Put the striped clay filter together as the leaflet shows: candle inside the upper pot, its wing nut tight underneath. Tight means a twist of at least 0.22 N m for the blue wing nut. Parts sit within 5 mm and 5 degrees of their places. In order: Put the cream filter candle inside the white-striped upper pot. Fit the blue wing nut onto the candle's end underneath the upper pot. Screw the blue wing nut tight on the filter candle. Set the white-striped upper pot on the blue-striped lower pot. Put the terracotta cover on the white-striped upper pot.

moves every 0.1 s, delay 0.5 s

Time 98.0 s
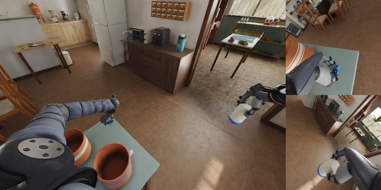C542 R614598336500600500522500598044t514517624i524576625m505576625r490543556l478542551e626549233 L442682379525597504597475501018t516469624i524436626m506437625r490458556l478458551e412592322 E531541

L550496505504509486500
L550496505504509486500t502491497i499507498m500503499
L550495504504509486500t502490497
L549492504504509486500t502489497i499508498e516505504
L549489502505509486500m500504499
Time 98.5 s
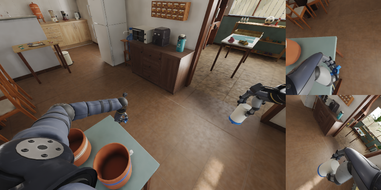C542 R614598336500600500522500598044t514517624i524576625m505576625r490543556l478542551e626549233 L468680382547588505588455484018t516469624i524436626m506437625r490457556l478458551e416593323 E531541

L548487500505508486500t502488496m500504498
Rt504535489i498480495 L548484497505507485500t502487496i499510497m500505498
L546481496506507485500t502489497i499509498m500504499
L545478495506506485500t501491498i499508498m500503499
L544476494506506484500e510504500
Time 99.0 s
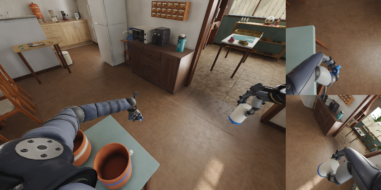C542 R614598336500600500522500597044t514517624i524576625m505576625r490543556l478542551e626549233 L497676385569573500569436466017t516469624i524436626m506437625r490457556l478458551e425598325 E531541

L542474493507506484500e508504500
L541472492507505484500t502489497e509505499
L539470491506504484500
L537468491507504483500i498508498
L534467490507503483500t502488497
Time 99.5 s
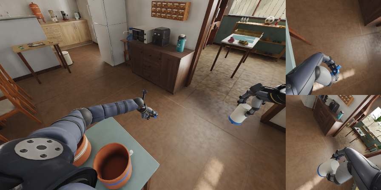C542 R614598336500600500522500597044t515517624i524575625m505576625r490543556l478542551e626549233 L526665383587549496541424450017t516469624i524436626m506437625r490457556l478458551e433602325 E531541

L531466490507502483500t502487496i498509497m500504498
L528465490507502483500m500504499
L526465489507502483500t501491497i499508497m500502499
L522464490508501484500i499508498
L519463489508500484500t502490497m500503499
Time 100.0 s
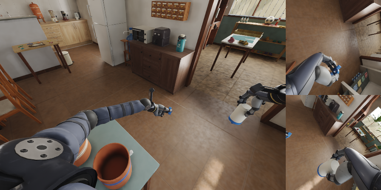C542 R614598336500600500522500598044t515517624i524575625m505576625r490543556l478542551e626549233 L549648379597521492511423437017t516469624i524436626m506437625r490457556l478458551e438606324 E531541

L516463489507499483500m500502499
L513462489507498483500
L510463490507498483500
L507463490507497483500
L503464489507496483500
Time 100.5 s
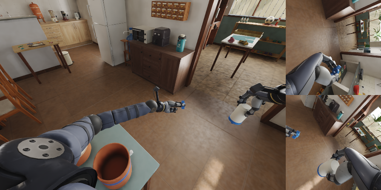C542 R614598336500600500522500598044t515517624i524575625m505576625r490543556l478542551e626549233 L562629374599495490489432428017t516469624i524437626m507437625r490457556l478458551e442610321 E531541

L499465489507496483500t501488496i498509497m499504499
L496466489507495484500t501487496i498510497
L493467490507494484500t502486496
L489469490507494484500
L486470490506493484500
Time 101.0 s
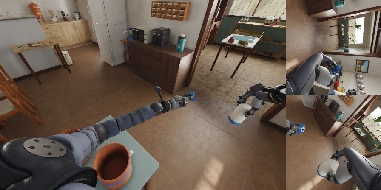C542 R614598336500600500522500598044t515517624i524575625m505576625r490543556l478542551e626549233 L569606367592463491472450418017t517469624i524436626m507437625r490457556l478458551e450620311 E531541

L484472489506492484500
L481474489506492484500e513512475
L479476488505492484500e512511475
L477479488505491484500
L474481488505490485500
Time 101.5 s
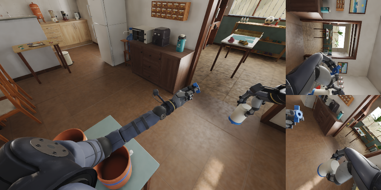C542 R614598336500600500522500598044t515517624i524575625m505576625r490543556l478542551e626549233 L564587362578438493469471409017t516469624i523436626m506438625r490457556l478458551e456628300 E531541

L471482488505490485500
L469485487504490485500
L468488486504489486500
L467490485503488486500
L466492484503488486500
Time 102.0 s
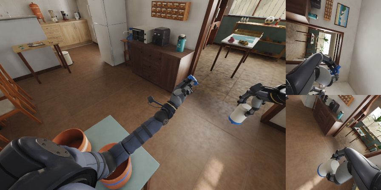C542 R614598336500600500522500598044t515517624i524575625m505576625r490543556l478542551e626549233 L552573356558419496479489403017t517469624i523436626m506438625r490457556l478458551e461633286 E531541

Rt502535489m501482494 L465495483503488486500e500503481
L463497483503488486500e492502488
L462500483502488487500t501487496e486502494
L462502483502488487500e482502499
L465502483502488488500e482501503
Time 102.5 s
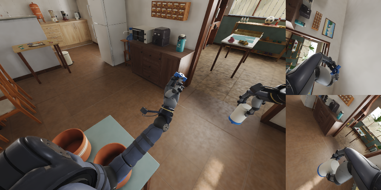C542 R614598336500600500522500598044t515517624i524575625m505576625r490543556l478542551e626549233 L534565349535406500498499400017t517469624i523436626m506438625r490457556l478458551e464636273 E531541

L469502485502489489500e484500506
L476501488501492491500e487499507
L484501492501495494500e489499508
L492500496501497497500t501489497i499509497m500503499e494499506
Lt501491498i499508498m501502500
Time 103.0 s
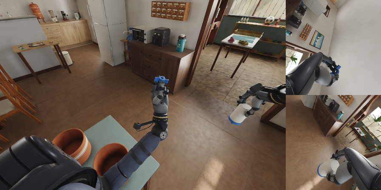C542 R614598336500600500522500598044t515517624i525575625m507576625r490543556l478542551e626549233 L515564341514401501519502402017t516469624i523436626m506438625r490457556l478458551e459637269 E531541

hold
hold
Rt504535489m499482494 Lm500502499
B495500505
Lt502492498 B487500514
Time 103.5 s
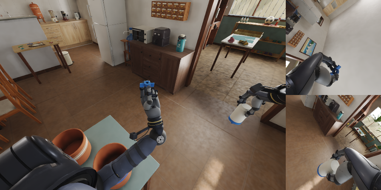C542 R614598336500600500522500598044t515517624i525575625m507576625r490543556l478542551e626549233 L503565335500400501533500406017t516469624i524436626m506438625r490457556l478458551e452637272 E531541

Li499507498 B477499525
R495496497 L495498496 B468499535
B460498542
R496496497 L495499496 B453498550
R498498499 B446497557
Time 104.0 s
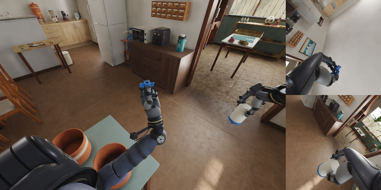C542 R614598336500600500522500597044t515517624i524575625m507576625r490543556l478542551e626549233 L503565335500400500533500405017t516469624i524437626m507437625r490457556l478458551e452637271 E531541

L499499498 B441497563
B437496567
B433496570
R498497498 B431495572
B431495573
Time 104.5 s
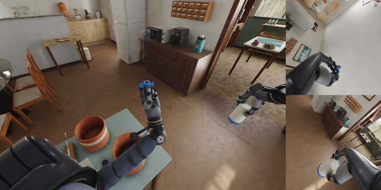C542 R614598336500600500522500598044t515517624i524575625m507576625r490543556l478542551e624549234 L503566335500400500533500405017t516469624i524437626m507437625r490457556l478458551e449637267 E531541

B433495571
B435496568
B438496564
B443496560
B449497554
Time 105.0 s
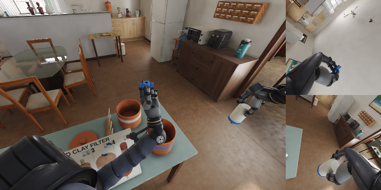C542 R614598336500600500522500598044t516517624i524575625m507576625r490543556l478542551e624549234 L503565335500400500533500405017t516469624i524437626m507437625r490457556l478458551e449637267 E531541

R501500500 B455498545
B463498537
B472499530
R503501501 L504501502 B482499519
B491499509
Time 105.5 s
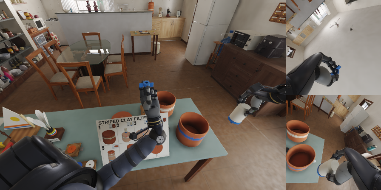C542 R614598336500600500522500597044t516517624i524575625m507576625r490543556l478542551e625549234 L503565335500400500533500405017t516469624i524437626m507437625r490457556l478458551e450637269 E531541

R504501502 B501499506
R503501501 B513499512
L502500502 B527500524
R500502505 L501501504 B539501537
B548502545
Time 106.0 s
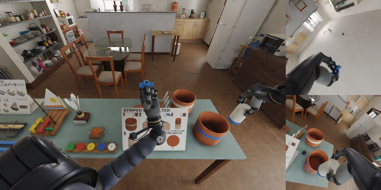C542 R614598336500600500522500597044t516517624i524575625m507576625r490543556l478542551e627549234 L503565335500400500533500405017t516469624i524437626m507437625r490457556l478458551e453637272 E531541

B555502548
R499500504 B560503551
L499500500 B562503553
B561503551
B557503547
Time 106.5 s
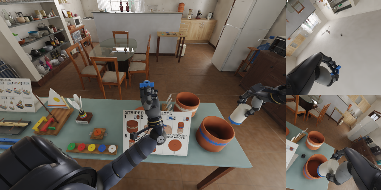C542 R614598337500600501522499598044t516517624i524575625m507576625r490543556l478542551e627549240 L503565335500400500533500405017t516469624i524437626m507437625r490457556l478458551e453637275 E531541

B550503542
B541502533
B529501522
R498496493 B516501512
R499496492 L499497492
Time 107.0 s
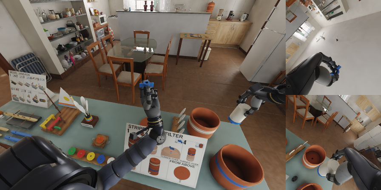C542 R614598336500600500522500597044t516517624i524575625m507576625r490543556l478542551e626549234 L503565335500400500533500405017t516469624i524437626m507437625r490457556l478458551e452637272 E531541

hold
hold
hold
hold
hold
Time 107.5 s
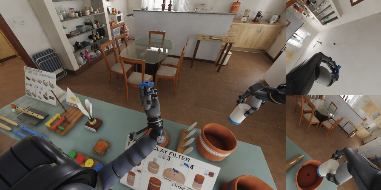C542 R614599336500600499522501598044t516517624i524575625m507576625r490543556l478542551e625549232 L503566335500400501533500405017t516469624i524437626m507437625r490457556l478458551e451637270 E531541

hold
Rt504535489i497480495
hold
hold
R500508500500497500500 B500500500
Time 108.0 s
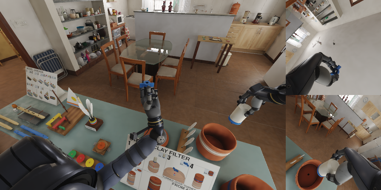C542 R614598336500600500522500598044t516517624i524575625m507576625r490543556l478542551e626549233 L503565335500400500533500405017t516469624i524437626m507437625r490457556l478458551e452637272 E531541

R500518500500494500500
R500527499500491500500
R500531498500490500500
R500533497500490500500
R500534498500490500500
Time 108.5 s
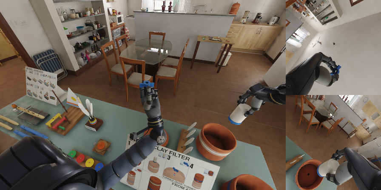C542 R614598336500600500522500598044t517517624i524575625m506576625r490543556l478542551e626550233 L503565335500400500533500405017t516469624i524437626m507437625r490457556l478458551e452637272 E531541

R499532499500492500500e499514501
R499528500501494500500e499510501
R499522500501496500500t502535489
R499516499
R499508499
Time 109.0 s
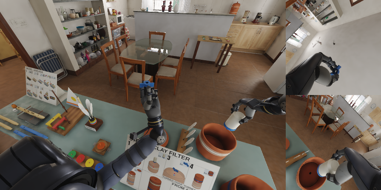C542 R614613335500600500506500600044t517517624i524575625m506576625r490543556l478542551e627557233 L503565335500400500533500405017t516469624i524437626m507437625r490457556l478458551e452637272 E531541

hold
hold
hold
hold
hold
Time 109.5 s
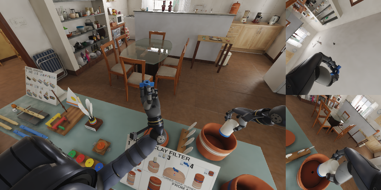C542 R614627335500600500496500600044t517517624i524575625m506576625r490543556l478542551e626563233 L503565335500400500533500405017t516469624i524437626m507437625r490457556l478458551e452637272 E531541

Rt501535489
R500504500500502500500
R499514501500506500500
R498525502500510500500
R497533503499513499500
R498537503499514499500
R498538503500514499500
R498537502500512499500
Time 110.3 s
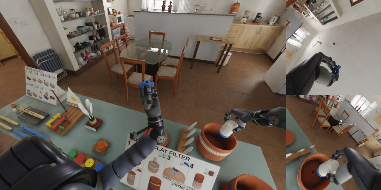C542 R614629335500600500499500600044t515517624i524575625m506576625r490543556l478542551e626564234 L503565335500400500533500405017t516469624i524437626m507437625r490457556l478458551e452637272 E531541

R498534502500508500500e490516509
R499529501501505500500
R499525500
R499520499
R500513499
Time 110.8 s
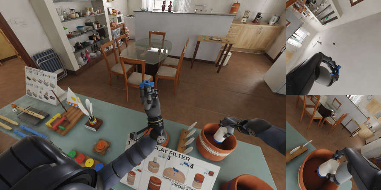C542 R613651337501600499525501597044t515517624i524575625m506576625r490543556l478542551e621575239 L503565335500400500533500405017t516469624i524437626m507437625r490457556l478458551e452637272 E531541

R499509500
R500507500
R500508500 Lt503492498
R500509500
R500508500
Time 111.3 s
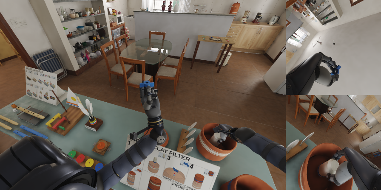C542 R613664337501600499529500596044t515517624i524575625m506576625r490543556l478542551e617582242 L503565335500400500533500405017t516469624i524437626m507437625r490457556l478458551e452637272 E531541

R500508499
R499506499
hold
Lt500491498i499508498
R501500500
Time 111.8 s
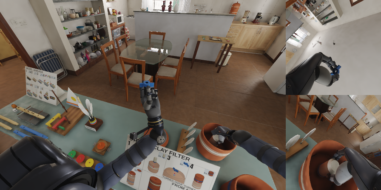C542 R613669337501600500529500596044t515517624i524575625m506576625r490543556l478542551e615585243 L503565335500400500533500405018t518469624i524436626m507438625r490457556l478458551e452637272 E531541

hold
hold
Rt501519497i499490499m500491498 Lt501493498i499507498m500501500
R500501500t500499500i500499500m500499500 Lt501494498r500500501
Rt500498500i500501500m500501500 Li499506498l500500501
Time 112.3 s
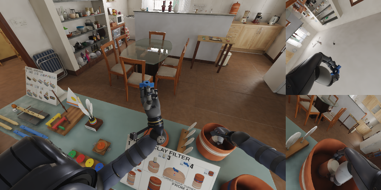C542 R613671337501600500529500596044t515517624i524575625m506576625r490543556l478542551e615586243 L503565335500400500533500405018t517470624i524437626m507438625r490457556l478458551e452637272 E531541

Rt500498500i500503500m500503500 Lm500500499
Rt500498500i500504500m500504500 Lt501492498i499506498m500501499r500500501
Rt500493500i500508500m500508500r500499502l500499501 Lt502490498i499507498
Rt500492500i500509500m500508500r500500504l501497503 Lr500500499
Rt500495500i500505500m500505500r500499504l500499504 Lt502489497m500502500l501500499
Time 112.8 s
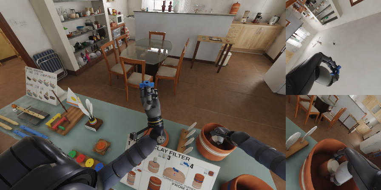C542 R613670338501600500529500596048t515514624i524576626m506577626r490543556l478542551e615586243 L503565335500400500533500405018t517470624i524437626m507438625r490457556l478458551e452637272 E531541

Rr500498507l500499503 Li498508498
Rt500501500l501500506
R500494500r500500503 Lr500499500
R500484500r500500502
R500475500e509483496 Lt501491498
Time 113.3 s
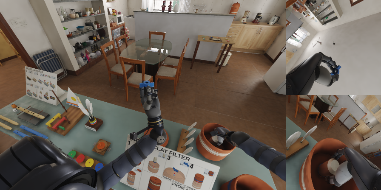C542 R613671337501600500529500596064t515507624i524586626m506586626r490543559l478540553e615586243 L503565335500400500533500405017t517469624i524437626m507437625r490457556l478458552e452637272 E531541

R500469499500501500500
R502466499500503501500r500499501 Lt501492498i499508497
R502463500500505502500 Lt501493498m500501499
R504464499500508503500
R506468499501511504500 Li499507498
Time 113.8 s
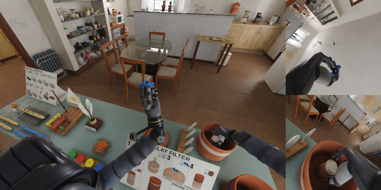C542 R613666337501600500529500596063t515507624i524586626m506586626r490541565l479539559e616584242 L503565335500400500533500405017t517469624i524436626m507437625r490457556l478458551e452637272 E531541

R508474498502514505500 Lt502489497i499507498m500502500
R508479498502516506500e504491496 Lt502488497
R509483498502517506500e503492498
R508485499502516506500 Li498508498
R508488498502516505500
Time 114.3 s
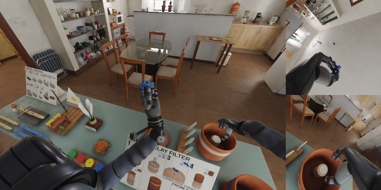C542 R614648337498600501538500592063t515508624i524586626m506586626r490540566l479539559e621575239 L503565335500400500533500405018t516470624i524437625m507438625r490457556l478458551e452637272 E531541

R509489498502517505500
R508491498502517506500 Lt501492498i499508498
R508493498502516506500 Lt501493498m500501499
R508495498502516505500
R508497497502516505500 Lt501493498i499507498
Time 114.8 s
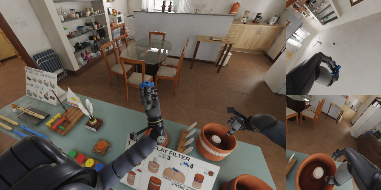C542 R619637336487599508566503575063t515508624i524586626m506586626r490540566l479539559e624571236 L503565335500400500533500405017t517469624i524436626m507437626r490457556l478458551e452637272 E531541

R508498498502516506500
R508500498502517506500e499500503 Lt501491498i499507498
R507501498502517506500e499499503 Lt501490497m499502499
R508502498502516505500
R508505497501516505500 Lt502490497
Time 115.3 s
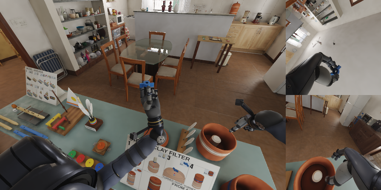C542 R623633336481597516584508553063t515508624i524586626m506586626r490540566l479539559e624572235 L503565335500400500533500405018t517470624i524437626m507437625r490457556l478458551e452637272 E531541

R508507497502516506500
R508508498502516506500
R507510497502517505500
R507511498502516505500
R507512498502516505500 Li498508497
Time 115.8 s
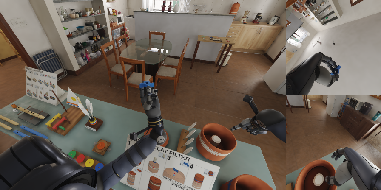C542 R627634335477594526595516525063t515508624i524586626m506586626r490540566l479539559e624572236 L503565335500400500533500405017t516469624i524437626m506437625r490457556l478458551e452637272 E531541

R507515498502515505500 Lt501490497
R506519498502513505500 Li498509497
R504521498501510504500e496506504
R503520499e496506504
R502515500500502500500
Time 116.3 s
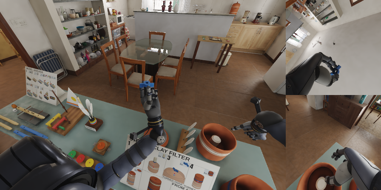C542 R631640334477590538596527493063t515508624i524586626m506586626r490540566l479539559e621577237 L503565335500400500533500405017t517469624i524436626m506438625r490457556l478458551e452637272 E531541

hold
hold
hold
hold
hold
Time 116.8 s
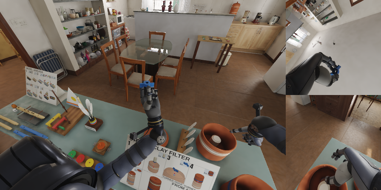C542 R634650333479588543592533479063t515508624i524586626m506586626r490540566l479539559e619582239 L503565335500400500533500405017t516469624i523436625m506438625r490457556l478458551e452637272 E531541

Rt500498500i499503500m500501500r500500501
Rt500492501i498510501m499506501r500498512l501498506
Rt500485500i498513500m499514500r498512541l501500525
Rt500483499i498516499m498518500r497546554l497523546
Rt500488498i498511498m498515499r496561543l490556540
Rr499551517l491563518
Rr500529500l495540500
Rr501513497l500518493
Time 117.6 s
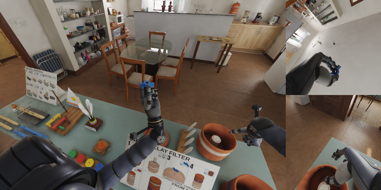C542 R634650333479588543592533479073t515503625i523592626m506589626r490538573l480538563e619582239 L503565335500400500533500405017t516469624i523436625m506438625r490457556l478458551e452637272 E531541

R500502499t500504501i500496501m500496500r500500498l502486503
R500510500t500511501i500488501m500488500r500490499l502490504
R500519500t500514501i500488501m500488500r500488500l501491504
R499526500t500513500i500488500m500488500r500487500l500493501
R500531500t500512500i500489500m500488500r500487500l500487501
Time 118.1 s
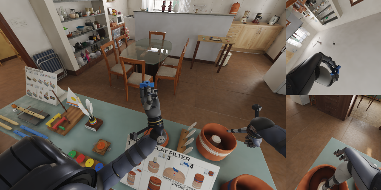C542 R634650333479588543592533479096t515488623i521606624m504606625r487602623l471599605e619582239 L503565335500400500533500405017t516469624i523436625m506438625r490457556l478458551e452637272 E531541

R501531500t500513500i500488500m500488500r500488500
R501529499t500513500i500488500m500488500r500488500l500497499
R501524499t500511500i500489500m500488500r500495500l500498499e492508506
R502518499i500496500m500498500r500496500l500501500
R502509500t499500500i500498500m500498500r500497500l500499500
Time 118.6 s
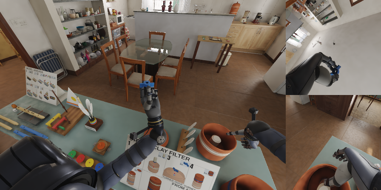C542 R634657333479588543592533479077t515502624i521593625m504594625r487592621l473588609e617585240 L503565335500400500533500405017t516469624i523436625m506438625r490457556l478458551e452637272 E531541

R501503500t500504499i500496499m500498499
R500500500t501516497i500489498m500492499
Rt500503500i500498500m500499500
Rt501510499i500495500m500497500r500494500l500494500
Rt499499501i500498501m500496500r500495500l500495500 Lt500489497i499508498m501501500
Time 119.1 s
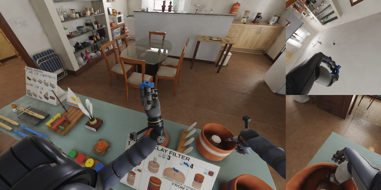C542 R635672333479588543592533479043t515519624i521576626m504578625r487577621l472578609e612592244 L503565335500400500533500405017t516469624i523436625m506438625r490457556l478458551e452637272 E531541

Rt500501501m500495500r500495500l500495500
Rt499500501i500497500m500496500r500495500l500495500
Rt500502500i501496500m500496500r500495500l500495500
Rt500504500i501496500m500496500r500495500l500495500 Lt502491498
Rt500504500i500496500m500496500r500495500l500495500
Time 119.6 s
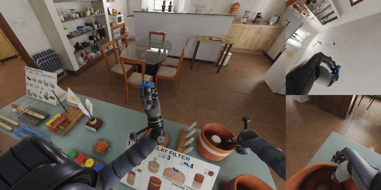C542 R635672333479588543592533479029t516528623i521570625m504574625r487572621l472574609e611592244 L503565335500400500533500405017t516469624i523436625m506438625r490457556l478458551e452637272 E531541

Ri500496500m500496500r500495500l500495500
Rt500498500i500496500m500496500r500495500l500495500
Ri500496500m500496500r500495500l500495500
Ri500495500m500496500r500495500l500495500
Ri500495500m500496500r500495500l500495500
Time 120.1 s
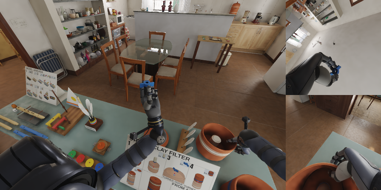C542 R635672333479588543592532479020t515530624i521564625m504566625r487565621l472567609e611592244 L503565335500400500533500405017t515469624i523436626m507437625r490457556l478458551e452637272 E531541

Ri500495500m500496500r500495500l501495500
Ri500495500m500496500r500495500l501495500
Ri500495500m500496500r501500500
Ri500499500m500495500r500501499
Rt500502500i500498499m500499500r500498499l500498500 Lt503490497m500503499
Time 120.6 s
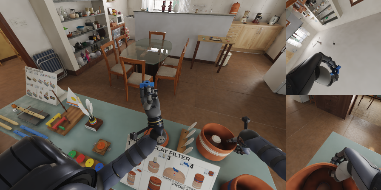C542 R635672333479588543592532479016t515529624i521558625m504561625r487558622l472560609e611592244 L503565335500400500533500405017t515469624i523436626m507437625r490457556l478458551e452637272 E531541

Rt501519495i499490496m500496498l500497500
Rt503534486i498481491m501492495r501496499
Rt505539480i497476487m501488493r501494497
Rt505533483i497476487r501492497
Rt505534483i497475487m500486493r501493497l500499500
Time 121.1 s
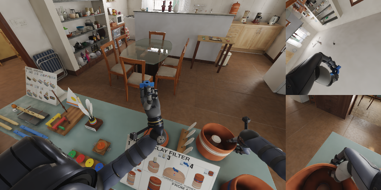C542 R635672333479588543592532479011t515528624i521553626m504556626r488555621l473553609e611592244 L503565335500400500533500405017t515469624i523436626m507437625r490457556l478458551e452637272 E531541

hold
Rt505534482r501493497
Rm503486493
R498499500 L500500499
R499493500499501505500 L504500492e498499502
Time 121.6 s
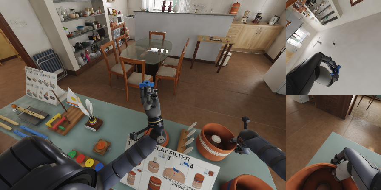C542 R635672333480588543592532478002t515536623i522551625m504555625r487553621l473550609e611592244 L503565335500400500533500405017t517469624i523436626m507437625r490457556l478458551e452637272 E531541

R499486501498503509500 L508500483e496499504
R500476501497504510500 L511500473e495499506
R501467501497504510500m502484491r502491496 L512500466e497498508
R500460500498503510500t507536481i497476488m502486493r502492497 L514498461e499497512
R500453498500502508500 L515497458t501488497i499509498e503497515
